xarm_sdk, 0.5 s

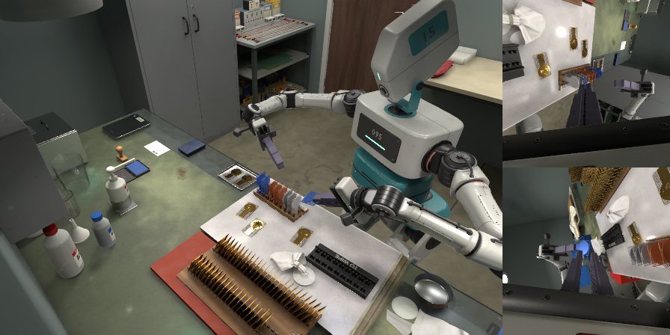R 462 -100 233, 1 96 -28, -31 -27 -91, 16. L 435 108 226, 18 -80 -57, 42 -46 78, 1. Base. Camera 914 750 942, -30 -74 -60, -92 40 -3
right.set_servo_cartesian([462.2, -99.8, 233.0, -107.2, 17.2, -5.6])
right.set_gripper_position(105)
left.set_servo_cartesian([435.3, 108.3, 225.9, 126.2, 14.6, 23.1])
left.set_gripper_position(5)
base.move(0.0, 0.0, 0.0)

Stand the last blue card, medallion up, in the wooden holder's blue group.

right.set_servo_cartesian([464.0, -83.9, 246.3, -92.8, 24.5, -6.7])
left.set_servo_cartesian([460.7, 35.4, 245.5, 96.3, 24.2, 13.1])
left.set_gripper_position(0)
